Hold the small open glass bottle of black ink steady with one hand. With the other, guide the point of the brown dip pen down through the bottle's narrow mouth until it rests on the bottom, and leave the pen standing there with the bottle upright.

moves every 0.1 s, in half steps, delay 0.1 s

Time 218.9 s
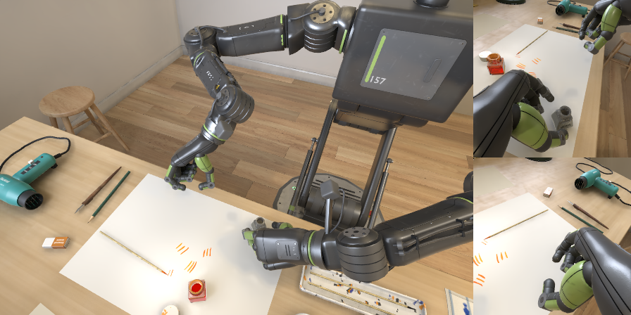C547 R472625341502592461400503501017t516522606i517566607m506543574r490540566l479539559e477580433 L514634321484574565597500524030t515485624i515422625m506456574r490460566l479461560e617591317

R414506525510518500500t501504500i500499500m501500500r500500501 L498516519500500500500e496498502
R415508526510518500500t501505500 L500506510
R415508526510516500500m500500501r500500501 L503500502
R412506526510516500500t500501500i500498500
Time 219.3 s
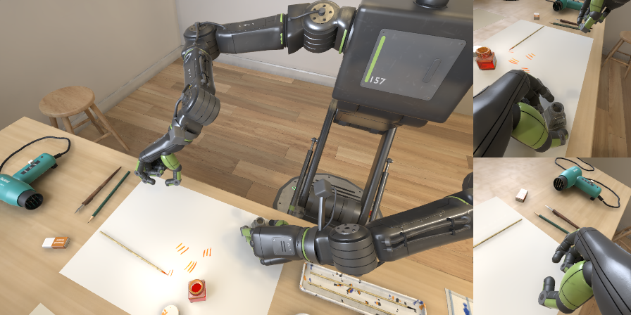C547 R452627347499595468401503514012t517527606i518565608m507543574r490540566l479539559e477578436 L513637324484574565597500524030t515485624i515422625m506456574r490460566l479461560e617591318

R414506525510516500500t500501500i500501500
R414506525510516500500t500501499i500498499r500500499
R414506525509516502500t500501500i500501500
R414506525509516502500
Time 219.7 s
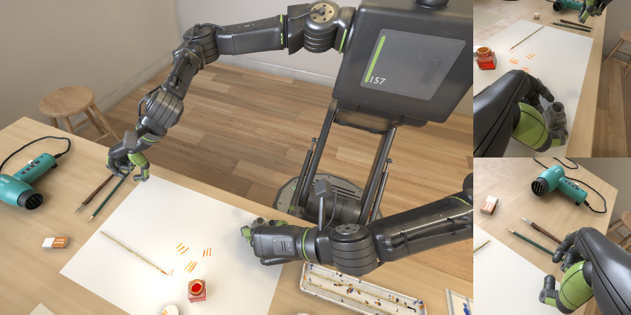C547 R432629353496597476404503526010t517529606i518564607m506543574r490540566l479539559e477578434 L514637324484574565597500524030t515485624i515422625m506456574r490460566l479461560e617592317

R416506524509516502500
R423506522509514502500
R442504517509512502500
R474498508
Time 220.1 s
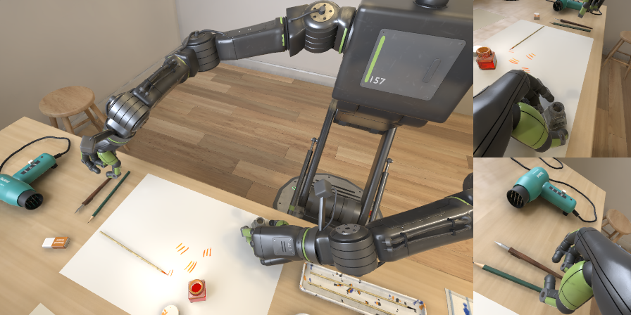C547 R414631359494598483407501537010t517529606i518565608m506543574r490540566l479539559e477580427 L514637324484574565597500524030t515485624i515422625m506456574r490460566l479461560e618592317

hold
Rr500500501
hold
R502508501e500496497 L502498501t500495500i500505500
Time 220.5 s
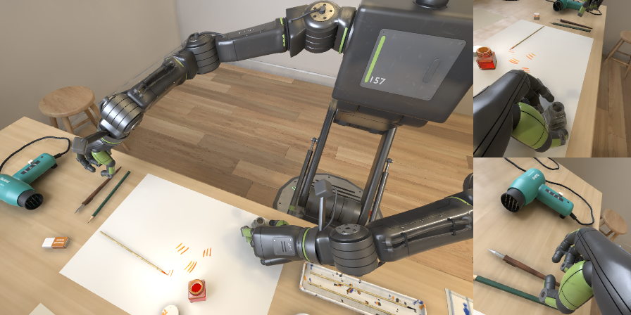C547 R412631359493599484408500539010t517529606i518565608m506543574r490540566l479539559e477581424 L514637324484574565597500524030t515485624i515422625m506456574r490460566l479461560e618592317

R502528501
R500538503 Li500505500
R503538502 Lt500496500i500505500
R503530502 Li500505500
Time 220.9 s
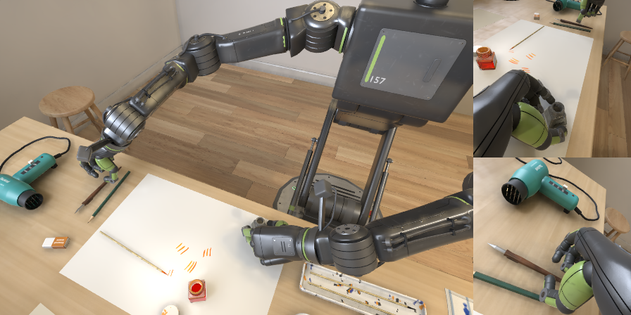C547 R412639359493599484408500539010t517529606i518565608m506543574r490540566l479539559e478582424 L514637324484574565597500524022t515480624i515427626m506457574r490460566l479461560e617591318

R503524502 Lt500497500i500505500
R502516501 Lt500497500i500505500
Lt500497500i500505500
Lt500497500i500506500
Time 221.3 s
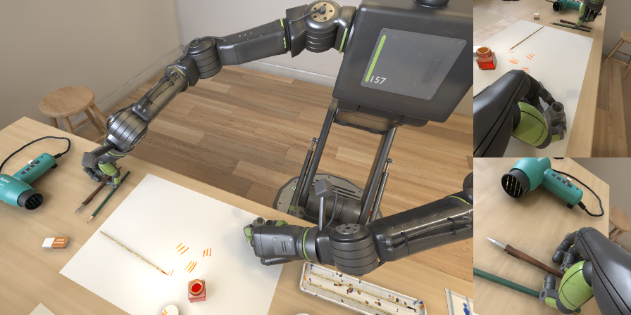C547 R412642360493598484408500539010t517529606i518565608m506543574r490540566l479539559e478583423 L514637324484574565597500524017t516477624i515432626m506457574r490460566l479461560e617591318

Lt499496500i500506500
Lt500498500i500504499
R504508501 Lt500493499i501507498m500500498r500500498l500500498
Rt500504500i500495500 Lt501489497i502511496m500500497r500500497l500500497
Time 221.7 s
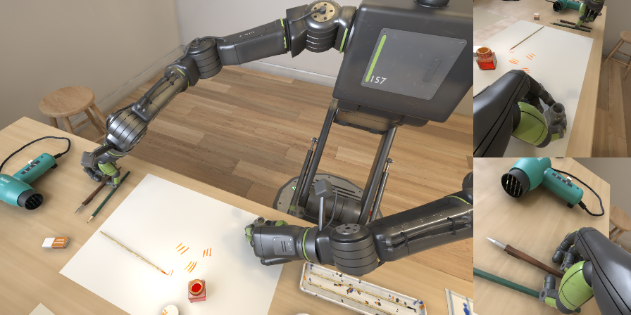C547 R412642360494598483408501539010t517529606i518565608m506543574r490540566l479539559e478584423 L514637324484574565597500524015t515476625i515435626m506456574r490460566l479461559e617591318

Rt500505500 Lt501488497m500500497
Lt500487497i501512497m500500497r500500497l501500497
Rt500504500i501495500 Lm500500497r500500497
Ri501495500 Lm500500497l501499498
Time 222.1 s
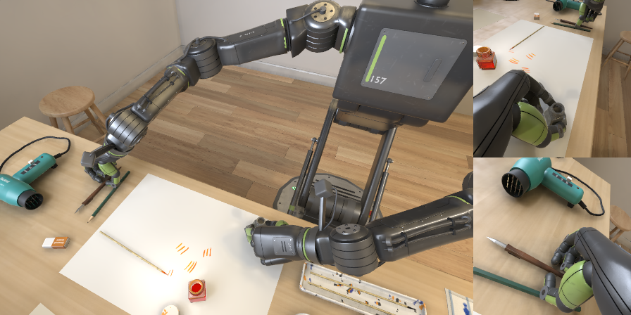C547 R412642359494598483408501539005t518532606i518560608m506543574r490540566l479539559e478584423 L514637324484574565597500524014t515475624i515436626m506456570r490460562l479461556e617591318

Rt500503500i501495500 Lt501488497m500500497r500500497l500500498
Rt500498500i500495500
Rt500498500i500495500 Lm500500497r500499497l500500498
Rt500501500i500499500
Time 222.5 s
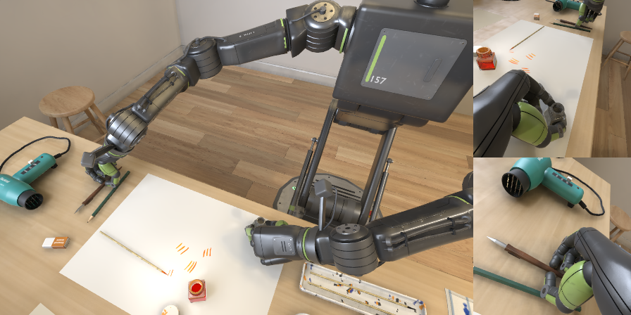C547 R412642360494598483408501539002t518532606i519555608m506543574r490540566l479539559e478584423 L514637324484574565597500524014t515475624i515436626m506456567r491460559l479461554e617591318

Rt500505499i501498498m500500498r500500498l500501499 Lm500500497l500499498
Rt500506498i501498498m500500497r500500497l501500497 Lr499499498
Rt500505498i501497498m500500497
Ri500497499m500500497r500500497l501500497 Lm500499498r499499499l500499499
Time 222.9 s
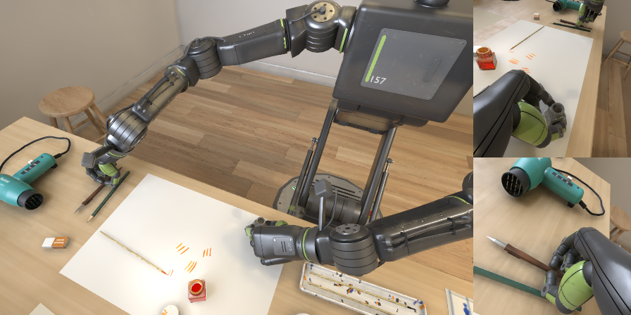C547 R412642360493598484408500539000t518535605i520553607m506543572r490540564l479539557e478584423 L514637324484574565597500524014t515475624i515436626m506456564r490459557l479460552e617591318

Rm500500497r500500497
Rm500500497r500500497l500500498
Rt500503499m500500497r500500497l500501498 Lr500498499l500499500
hold
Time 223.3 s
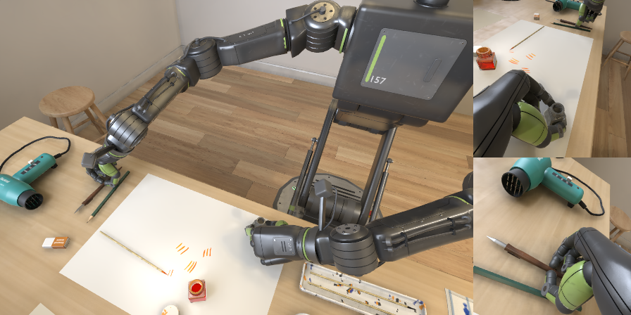C547 R412642360493598484408500539000t518535606i519553607m506544568r491540561l479539554e478584423 L514637324484574565597500524014t515475624i515436626m506455562r490458556l478459551e617591318

R504502501m500500497r500501498
R504494501l500501499
R503482500
R502470501t500502499m500501499r499501499l500501499
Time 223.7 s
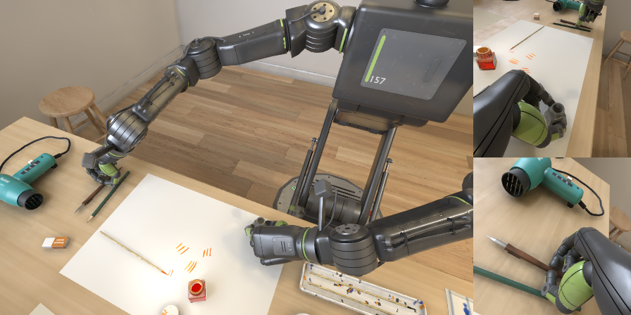C547 R412642360493599484408500539000t518535606i519553608m507544566r491541559l479541553e478584423 L514637324484574565597500524014t516475624i515436626m506455562r490457556l478458551e617591318

R503462502500498503500t500501500i501498499m500501500
R508452499503490510500m500500501r499501501l500500501
R512444497507484518500m500500502
R519450494510480523500t500502500i500497499m500500502l500499502
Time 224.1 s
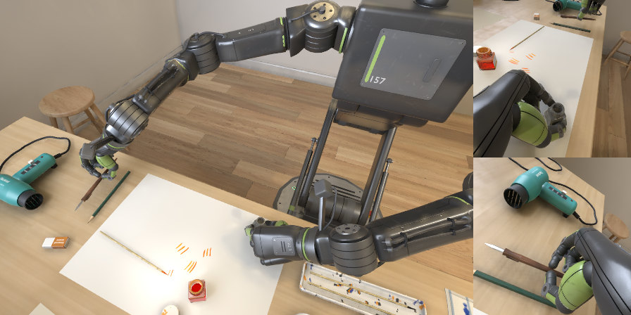C547 R413633359489598485406495534000t518535606i520553608m507544566r490541559l478541553e478581425 L514637324484574565597500524014t516475624i515436626m506455562r490457556l478458551e617591318

R522464494512476524500
R523472492511474526500
R524474491511474526500
R525476494511474526500
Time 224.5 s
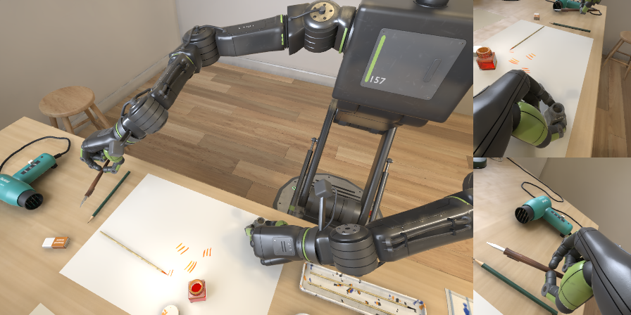C547 R416626358473596490405475515000t518535607i519553608m507544567r490542560l478540554e477579431 L514637324484574565597500524014t516475624i515436626m506455562r490457556l478458551e617591318

R525478494511474526500
R525476494511476526500
R526476492511474526500
R529476492511474526500
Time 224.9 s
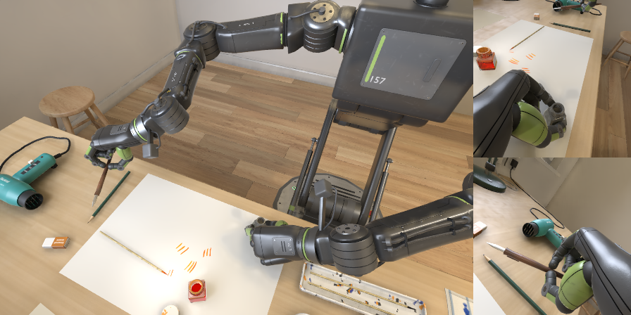C547 R421620356454589492412454491000t518535607i519553608m507544567r490542560l478540554e477577437 L514637324484574565597500524014t516475624i515436626m506455562r490457556l478458551e617591318

R529476492511476526500
R530476490511476526500
R532476487511474526500
R535476487511474526500
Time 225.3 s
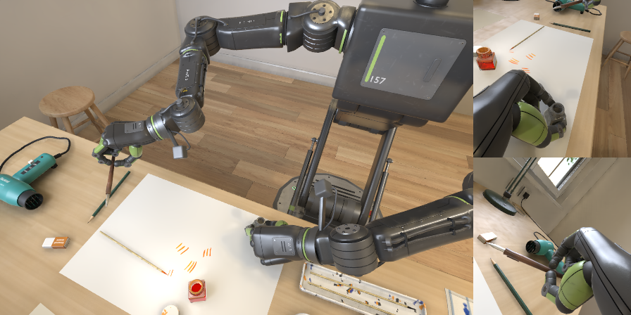C547 R426616354442580489424441473000t518535607i519553608m507544567r490542560l478540554e478576440 L514637324484574565597500524014t516475624i515436626m506455562r490457556l478458551e617591318

R537476488511474526500
R538474486510474527500
R539474485510474527500
R543474483512476527500 Lt500488497
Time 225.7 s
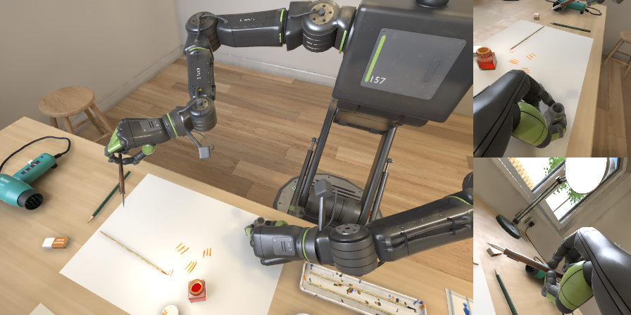C547 R434609350428567482447430452000t518535607i519553608m507544567r490542560l478540554e478574444 L514637324484574565597500524014t516475624i515436626m506455562r490457556l478458551e617591318

R544474481511476526500
R546472479511474526500
R546472479511474526500
R548472479511474526500
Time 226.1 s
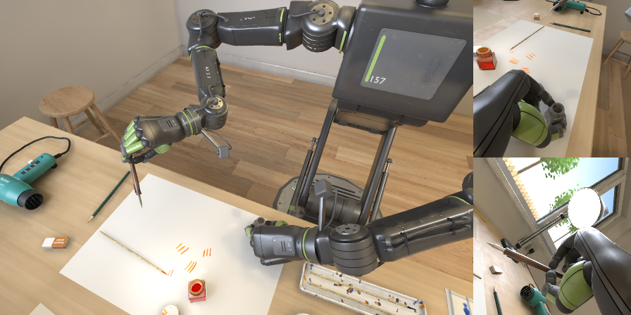C547 R442604345421556474469427439000t518535607i519553608m507544567r490542560l478540554e479574446 L514637324484574565597500524014t515475624i515436626m506455562r490457556l478458551e617591318

R551474479511474526500
R551474479511474526500
R551476479511474526500
R552480481511476526500
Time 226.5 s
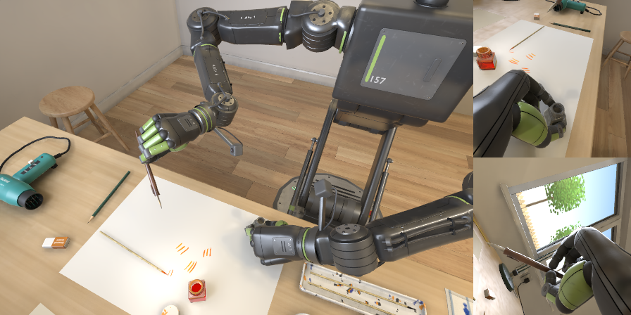C547 R454598339418541461499430429000t518535607i519553608m507544567r490542560l478540554e479572447 L514637324484574565597500524014t515475624i515436626m506455562r490457556l478458551e617591318

R553484483511474526500
R552486484512474527500
R551486486511474526500
R550488490511474526500
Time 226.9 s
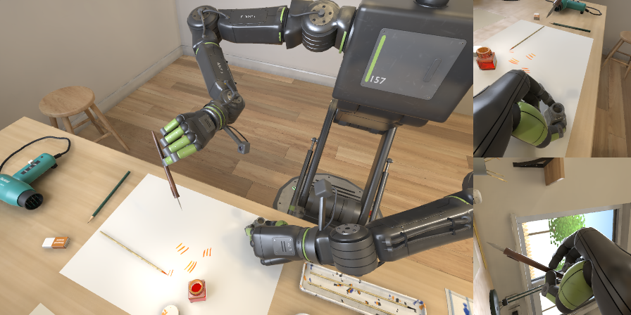C547 R464595335419530450523438425000t518535607i519553608m507544567r490542560l478540554e479572448 L514637324484574565597500524014t515475624i515436626m506455562r490457556l478458551e617591318

R552492491511474526500
R552494491510474527500
R550496493510474527500
R552500494511474526500
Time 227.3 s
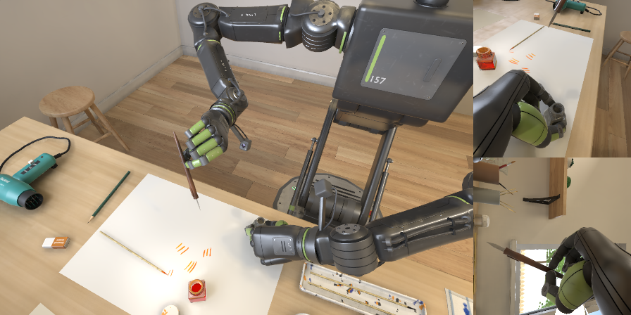C547 R475594332425519436549451428000t518535607i519553608m507544567r490542560l478540554e479571450 L514637324484574565597500524014t515475624i515436626m506455562r490457556l478458551e617591318

R551502496512474524500
R550504497511474526500
R551504499511474526500
R551506499511476526500
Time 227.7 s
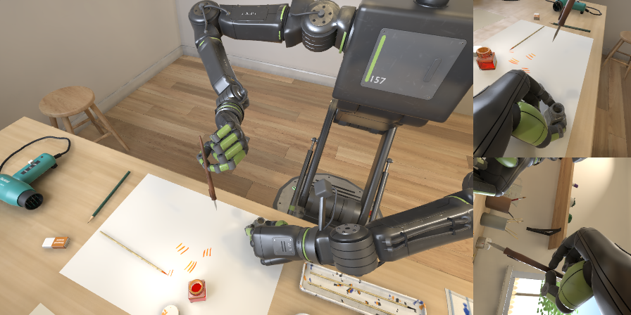C547 R486595331436512424570469436000t518535607i519553608m507544567r490542560l478540554e480570452 L514637324484574565597500524014t515475624i515436626m506455562r490457556l478458551e617591318

R550508500511474526500
R552508501512474527500
R550508500511476526500
R546506499510478523500
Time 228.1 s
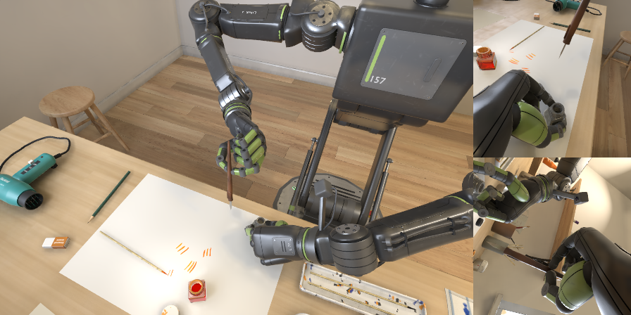C547 R498597330450507414585490449000t518535607i519553608m507544567r490542560l478540554e480569452 L514637324484574565597500524014t515475624i515436626m506455562r490457556l478458551e617591318

R537506501508480519500
R524502501504488511500
hold
hold
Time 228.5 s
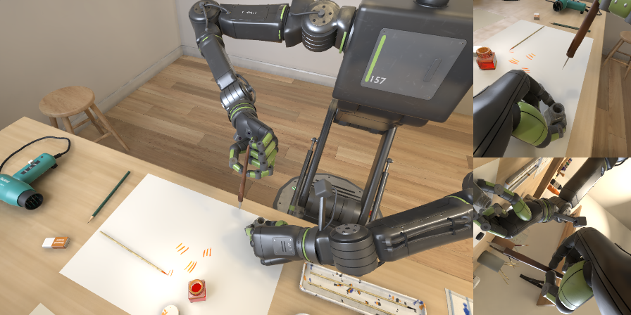C547 R504598330459507409591502459000t518535607i519553608m507544567r490542560l478540554e480569452 L514637324484574565597500524014t515475624i515436626m506455562r490457556l478458551e617591318

hold
hold
R524506498500500493500
R545516497501500486500
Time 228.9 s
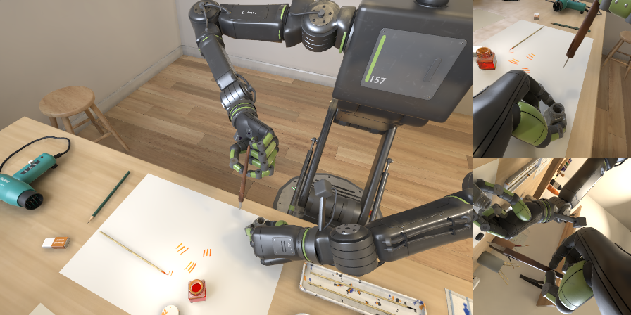C547 R504598330459507409591501459000t518535607i519553608m507544567r490542560l478540554e480569452 L514637324484574565597500524014t515475624i515436626m506455562r490457556l478458551e617591318

R548520496501500486500
R538516493500500490500
R521508496
R508502499
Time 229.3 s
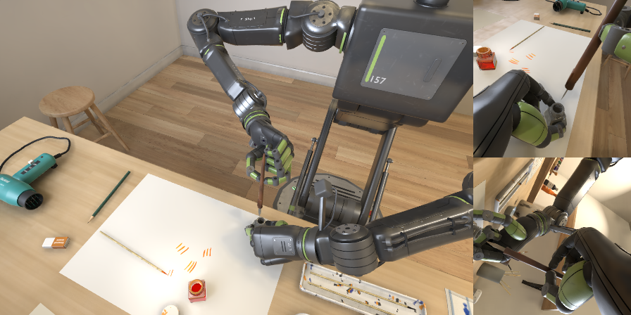C547 R513603329460511409591493459000t518535607i519553608m507544567r490542560l478540554e479574447 L514637324484574565597500524014t515475624i515436626m506455562r490457556l478458551e617591318

hold
hold
R504510498
R505524496
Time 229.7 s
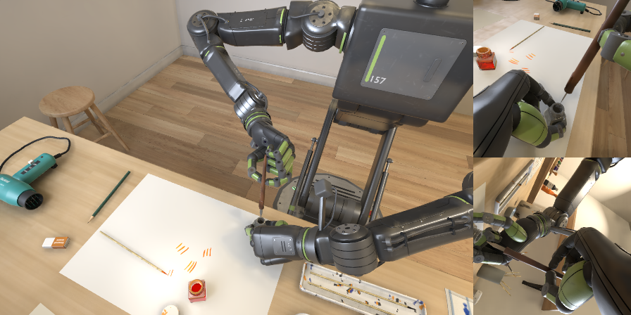C547 R513603329460511409591493459000t518535607i519553608m507544567r490542560l478540554e479574447 L514637324484574565597500524014t515475624i515436626m506455562r490457556l478458551e617591318

R504530495
R502528497
R502526497
R504524495
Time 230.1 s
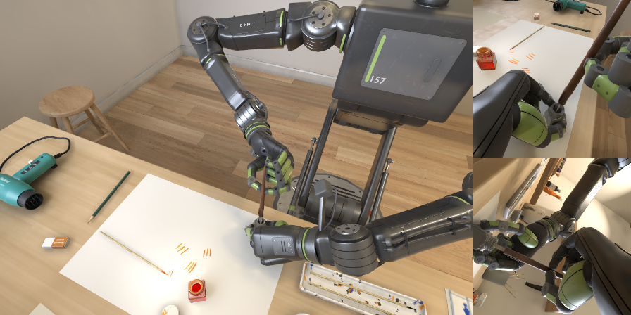C547 R514611328460511409591493459000t518535607i519553608m507544567r490542560l478540554e479579444 L514637324484574565597500524014t515475624i515436626m506455562r490457556l478458551e617591318

R502520497
R502512497
R503504500500500500500
hold
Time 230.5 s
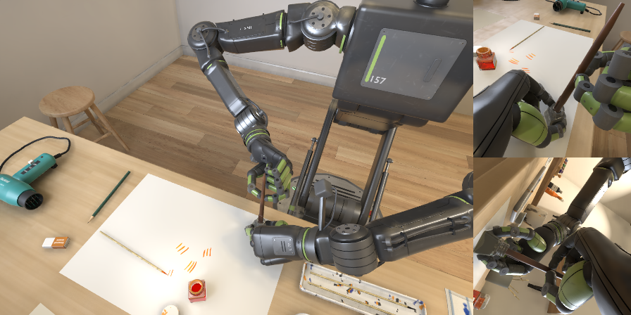C547 R514614327460511409591493459000t518535607i519553608m507544567r490542560l478540554e479581443 L514637324484574565597500524014t515475624i515436626m506455562r490457556l478458551e617591318

R502498501
hold
hold
R503500500
